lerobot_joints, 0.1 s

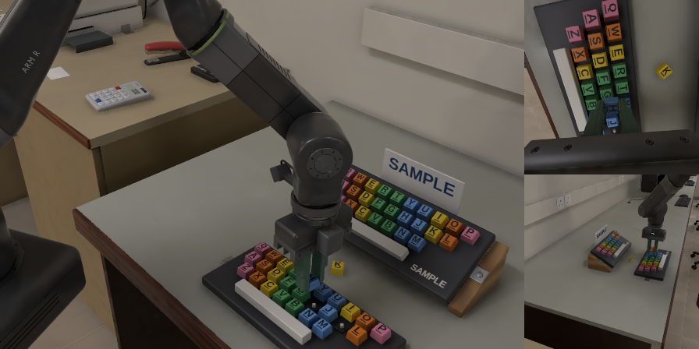R joints 61 50 86 0 44 -120, 250 -480 66, 0 1 -100, 85 -52 0, 20. Torso joints 452. Base. Camera -381 -640 654, 79 30 -53, 35 -94 0
{"j1.pos": 61.3, "j2.pos": 50.3, "j3.pos": 85.9, "j4.pos": 0.5, "j5.pos": 44.0, "j6.pos": -120.1, "grip.pos": 18, "t1.pos": 452.1, "forward.pos": 0.0, "left.pos": 0.0, "turn_left.pos": 0.0}

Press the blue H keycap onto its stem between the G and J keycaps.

{"j1.pos": 63.0, "j2.pos": 51.6, "j3.pos": 85.2, "j4.pos": -0.3, "j5.pos": 43.0, "j6.pos": -125.7, "grip.pos": 0, "t1.pos": 452.1, "forward.pos": 0.0, "left.pos": 0.0, "turn_left.pos": 0.0}
